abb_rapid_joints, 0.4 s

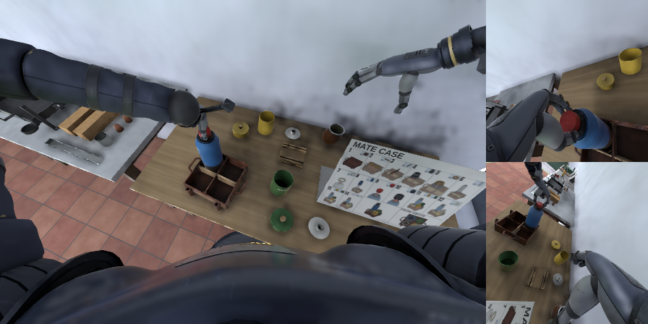R joints 105 87 -90 105 114 -72 -32, 455 -389 403, 0 0 -100, 65 76 0, 96, tips 15 -20 119, 22 113 120, 4 114 121, -12 115 117, -28 109 99. L joints 110 29 -123 120 55 -69 109, 504 98 266, 0 0 -100, -99 -13 0, 35, tips 15 -21 124, 24 -71 125, 6 -71 125, -10 -41 57, -22 -41 51. Torso joints 747. Base. Head -5 60. Camera 117 -6 705, 50 -4 -87, -9 -100 0
T_ROB_R: MoveAbsJ [104.6,86.9,-89.7,104.5,113.9,-72.3,-32.2], vmax, fine, tool0;
T_ROB_R: g_MoveTo 96.0;
T_ROB_R: Set_thumb [15.1,-19.9,118.9];
T_ROB_R: Set_index [21.7,113.2,119.7];
T_ROB_R: Set_middle [4.3,114.2,120.8];
T_ROB_R: Set_ring [-12.4,114.8,117.1];
T_ROB_R: Set_little [-27.7,108.7,99.2];
T_ROB_L: MoveAbsJ [110.4,29.3,-122.6,120.0,55.3,-68.9,108.6], vmax, fine, tool0;
T_ROB_L: g_MoveTo 34.8;
T_ROB_L: Set_thumb [15.4,-21.4,124.4];
T_ROB_L: Set_index [23.9,-71.4,125.3];
T_ROB_L: Set_middle [6.2,-70.9,125.3];
T_ROB_L: Set_ring [-9.7,-41.4,56.8];
T_ROB_L: Set_little [-21.8,-41.3,51.5];
Set_torso [747.5];
Set_base [0.0,0.0,0.0];
Set_head [-4.9,60.0];

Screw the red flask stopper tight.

T_ROB_R: MoveAbsJ [104.6,86.9,-89.7,104.5,113.9,-72.4,-32.3], vmax, fine, tool0;
T_ROB_R: Set_thumb [14.6,-20.2,118.4];
T_ROB_R: Set_index [22.0,113.2,119.7];
T_ROB_R: Set_middle [4.7,114.4,120.7];
T_ROB_R: Set_ring [-12.5,114.3,117.2];
T_ROB_R: Set_little [-28.6,111.6,96.6];
T_ROB_L: MoveAbsJ [114.6,38.5,-129.8,118.2,58.5,-36.0,64.7], vmax, fine, tool0;
T_ROB_L: g_MoveTo 20.0;
T_ROB_L: Set_thumb [17.2,-42.7,119.3];
T_ROB_L: Set_index [22.5,-60.4,122.6];
T_ROB_L: Set_middle [5.4,-60.1,122.1];
T_ROB_L: Set_ring [-9.8,-42.3,55.8];
T_ROB_L: Set_little [-21.8,-42.2,50.5];
